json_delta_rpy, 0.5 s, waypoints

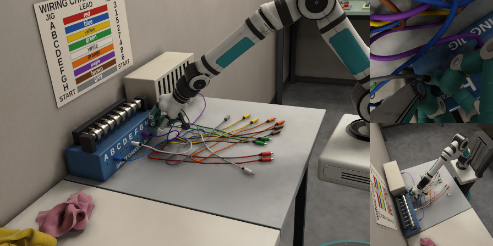R 719 215 52, 64 10 -76, 75 12 65, 18, tips 0 28 100, 26 -8 108, 12 -2 136, -11 -3 136, -26 -9 108. Camera -70 1227 666, 50 -75 -43, -85 -52 -8

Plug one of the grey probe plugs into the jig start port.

{"arm": {"position": {"x": -9.1, "y": -0.7, "z": -0.4}, "rotation": {"roll": 0.2, "pitch": -0.2, "yaw": 0.1}, "grip": 0.02, "thumb": {"thumb_x": 0.0, "thumb_y": -0.1, "thumb_z": 0.1}, "index": {"index_x": 0.1, "index_y": -0.1, "index_z": 0.2}, "middle": {"middle_x": -18.5, "middle_y": 4.7, "middle_z": -4.5}, "ring": {"ring_x": 17.4, "ring_y": 4.1, "ring_z": -4.5}, "little": {"little_x": 0.2, "little_y": 0.1, "little_z": 0.6}}}
